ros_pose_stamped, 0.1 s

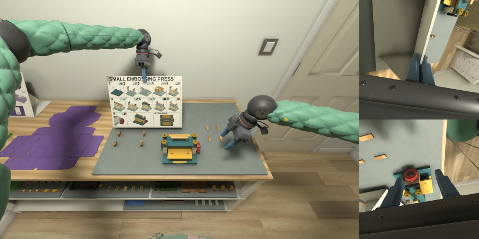R 515 -206 171, 0 38 -93, -100 -1 0, 62. L 849 193 282, -50 0 -87, -87 1 50, 3. Base. Camera 146 -2 674, 71 0 -71, 0 -100 0
right_pose: {position: {x: 0.5146, y: -0.2060, z: 0.1708}, orientation: {x: -0.696, y: 0.691, z: 0.136, w: 0.137}}
right_gripper: {position: 0.0615}
left_pose: {position: {x: 0.8486, y: 0.1931, z: 0.2821}, orientation: {x: 0.681, y: -0.685, z: -0.182, w: 0.182}}
left_gripper: {position: 0.0028}
base: {forward: 0.0000, left: 0.0000, turn_left: 0.000}

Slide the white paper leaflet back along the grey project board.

right_pose: {position: {x: 0.5148, y: -0.2062, z: 0.1707}, orientation: {x: -0.696, y: 0.691, z: 0.136, w: 0.137}}
left_pose: {position: {x: 0.8480, y: 0.1586, z: 0.2796}, orientation: {x: 0.680, y: -0.685, z: -0.183, w: 0.184}}
left_gripper: {position: 0.0002}
base: {forward: 0.0000, left: 0.0000, turn_left: 0.001}
